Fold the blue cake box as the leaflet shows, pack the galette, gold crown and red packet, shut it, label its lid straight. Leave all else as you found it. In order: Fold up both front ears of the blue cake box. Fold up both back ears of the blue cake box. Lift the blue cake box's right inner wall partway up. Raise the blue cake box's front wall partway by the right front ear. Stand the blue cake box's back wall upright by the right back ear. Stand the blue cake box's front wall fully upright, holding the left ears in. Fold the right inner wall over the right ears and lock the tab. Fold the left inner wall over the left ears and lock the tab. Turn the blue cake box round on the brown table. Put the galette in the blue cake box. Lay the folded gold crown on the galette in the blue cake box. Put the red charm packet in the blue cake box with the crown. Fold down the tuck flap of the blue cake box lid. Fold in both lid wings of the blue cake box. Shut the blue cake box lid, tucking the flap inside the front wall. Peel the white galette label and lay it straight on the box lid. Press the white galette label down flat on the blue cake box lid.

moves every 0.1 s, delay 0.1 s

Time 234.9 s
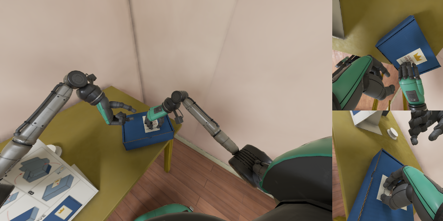C545 R486627345494599508401495488017t515531624i521563626m504563625r488564622l472565609e566596286 L465594336590539520533410528012t515472624i515434625m506456574r490459566l478461560e406577256 E482542

R499502500
R498497501t499500501
R489493504498500495500
R480491507496500489500
R480496507496500488500
R486503505497500491500
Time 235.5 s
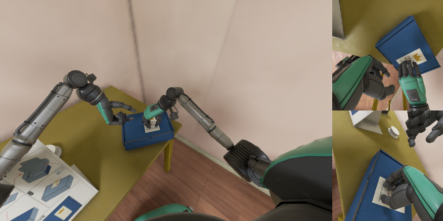C545 R482625346501600505401502488017t515530625i521563626m504563625r488564622l472565609e561594290 L465594336590539520533410528012t515472624i515434625m506456574r490459566l478461560e406577256 E482542

R494507502
R498507500
R501506500500500500500
Ri500501500
R502501500
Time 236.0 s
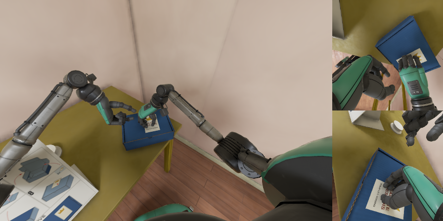C545 R479627347509600502401509488017t515530625i521562625m504563625r488564622l472565609e555591294 L465594336590539520533410528012t515472624i515434625m506456574r490459566l478461560e406577256 E482542

R503496503i500502500
R507492517
R510491530
R509497527
R506504515i500499500
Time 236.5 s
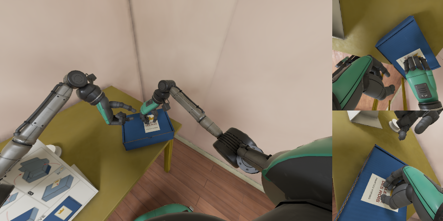C545 R481624354510600502401510488018t515530625i521564625m504563625r488564622l472565609e554588298 L466594336590539520533410528012t515472624i515434625m506456574r490459566l478461560e406577256 E482542

R503508506
R501508502
R500506500
R500505499
Ri500502501
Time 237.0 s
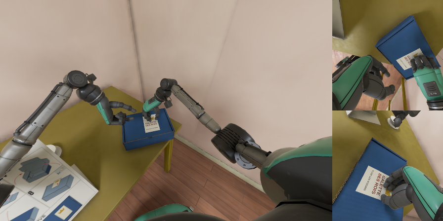C545 R482627358509600502401509488017t515530625i521562625m504562625r488564622l472565609e553587299 L466594336590539520533410528012t515472624i515434625m506456574r490459566l478461560e406577256 E482542

R501505500m499502501
hold
Ri500504501m499503501
R501504500t500498500i500506501m500505501r500502500l501502500 L499500501t500504500i500496500
R501497500t500492500i500513501m500512501r500508500l501508500 L495497500t500509500i500491500
R502488500t500487500i500521501m500515501r500513500l500513500 L491494498t500514500i500486500
R506480500t501483499i500523499m500520499r500514500l500514500 L489491497t500517500i500483500
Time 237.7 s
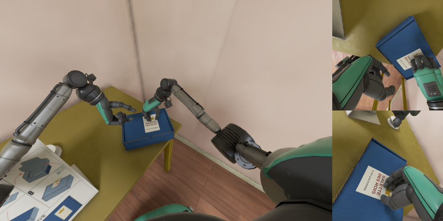C545 R483626358509600502401509488023t514528625i521566625m504566625r488567622l473568609e553587299 L465594336590539520533410528017t515476624i515431625m506456574r490459566l478461560e405577256 E482542

R513477501t501482500i500516499m500517499r500516500l500517500 L489491496t500517500i500484500
R521477502t500485500i500510500m500513500r500515500l501513499 L489491496i500489500
R526477503 L489492496
R528478504l500503499 L489492496
R528478504 L489492496
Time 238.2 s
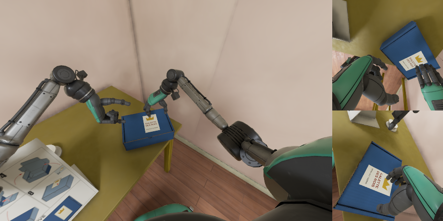C545 R491615359509600502401510488071t515505625i521591626m504590625r488590622l474589609e559585300 L459590334590539520533410528049t515497624i515410625m506456574r490459566l478461560e402575254 E482542

R527478504 L488492497
R527477503 L488492497
R528477503 L489492497e492493497
R528478504 L490492497e490491496
R527478504 L494495498
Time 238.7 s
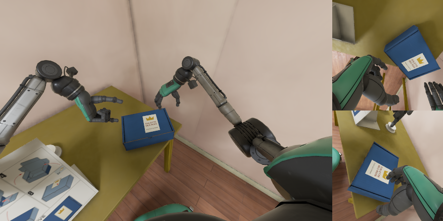C545 R505603361509600502401510488073t515503625i521591626m504591626r488591622l472592608e567582301 L453585332590539520533410528049t515498624i515409625m506456574r490459566l478461560e399573252 E482542

R525479503 L498498499
R516487502
R506495501
hold
R500500500
